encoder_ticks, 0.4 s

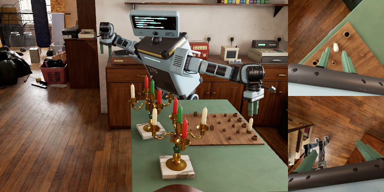R joints 158 83 -92 127 -63 115 -130, 320 -388 234, 0 0 -100, 0 -100 0, 110. L joints -44 64 98 80 72 -105 -132, 166 799 126, 1 15 -99, 100 -3 1, 32. Torso joints 365. Base. Camera 1362 1376 702, -58 -72 -38, -78 63 1
3850,2997,1005,3496,1336,3361,570,110,1550,2779,3166,2955,2868,852,544,32,365,0,0,2048

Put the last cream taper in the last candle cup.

3850,2998,1005,3496,1336,3361,570,110,1563,2766,3102,2963,2874,899,549,32,365,0,0,2048
